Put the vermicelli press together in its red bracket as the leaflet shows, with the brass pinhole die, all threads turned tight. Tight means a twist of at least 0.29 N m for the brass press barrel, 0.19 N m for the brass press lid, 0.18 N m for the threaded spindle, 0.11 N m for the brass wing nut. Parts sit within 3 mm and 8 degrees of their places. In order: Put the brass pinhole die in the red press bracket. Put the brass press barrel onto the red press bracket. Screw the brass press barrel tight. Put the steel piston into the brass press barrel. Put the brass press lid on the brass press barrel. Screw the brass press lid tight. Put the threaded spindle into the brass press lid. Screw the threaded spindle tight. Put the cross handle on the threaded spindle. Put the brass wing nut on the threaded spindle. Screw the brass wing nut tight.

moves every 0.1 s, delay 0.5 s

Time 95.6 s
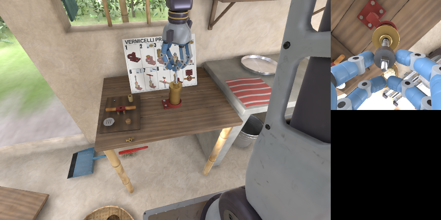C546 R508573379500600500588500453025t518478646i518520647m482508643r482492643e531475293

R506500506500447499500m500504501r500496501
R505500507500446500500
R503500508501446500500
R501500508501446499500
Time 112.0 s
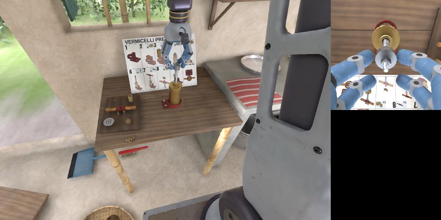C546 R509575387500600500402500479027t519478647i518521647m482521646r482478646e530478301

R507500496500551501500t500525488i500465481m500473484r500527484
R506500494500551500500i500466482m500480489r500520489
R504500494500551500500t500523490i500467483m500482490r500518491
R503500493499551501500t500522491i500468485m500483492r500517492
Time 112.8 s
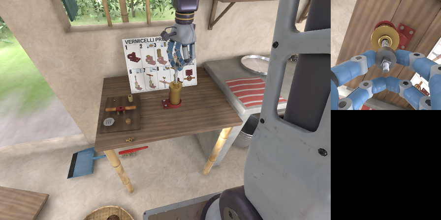C546 R514576385500600500445500583019t519483646i518518646m482505641r482494641e532477299

R496500494500551501500i500476489m500490495r500510495
R495500494499551500500t500516494i500477490m500491495r500509496
R494500495499551500500t500515494m500491496
R493500497500551501500i500478491m500492496r500508496
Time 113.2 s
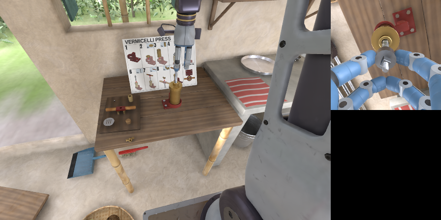C546 R515576382500600500518500598019t519482646i518518646m482505642r482494642e532476296

R493500498500549501500i500479491
R493500499500544500500m500492496r500507496
R494500500500536500500t499514495i500479492r500507497
R497500500500521501500m500493497
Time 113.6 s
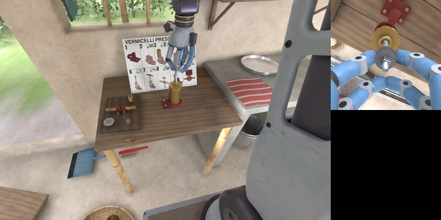C546 R513576379500600500581500558020t519482646i518518646m482505642r482494642e532475294

R499500500
Ri500480492
hold
R500500499500500500500t500517493i500477490m500490495r500510495
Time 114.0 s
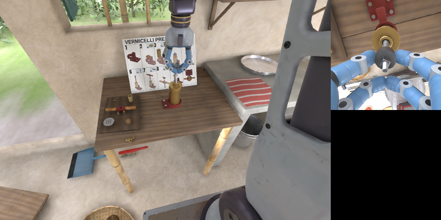C546 R510576379500600500599500490020t519482646i518518646m482505642r482494642e531475294

R500500499500502500500t501525487i500465481m500479487r500521487
R499500500500503500500t501529485i500461477m500474483r500525484
R499500500500502500500t500530484i500459476m500473482r500526483
R500500500500501500500m500474483
R500500500500501500500
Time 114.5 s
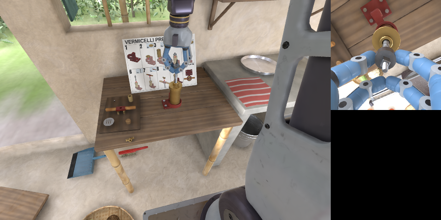C546 R509576379500600500596500471020t518482647i518518646m482506642r482494642e531475294

R500500500500503500500
R499500500500508500500
R498500500500513500500
R498500500500515500500
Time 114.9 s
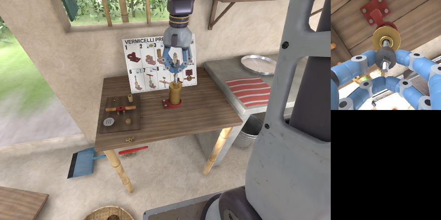C546 R509576379500600500595500468019t519483646i518518646m482504642r482494642e531475294

R498500501499516500500
R498500501499517500500
R498500501500517501500
R498500501500516501500
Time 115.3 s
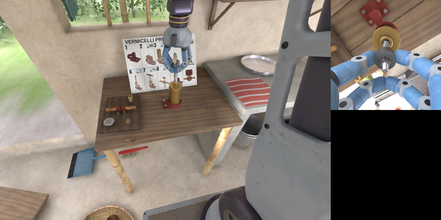C546 R509576379500600500593500462019t518483646i518518646m482504642r482494642e531475294

R498500501500516500500
R498500501500516500500
R498500501500516500500
R498500502500516500500
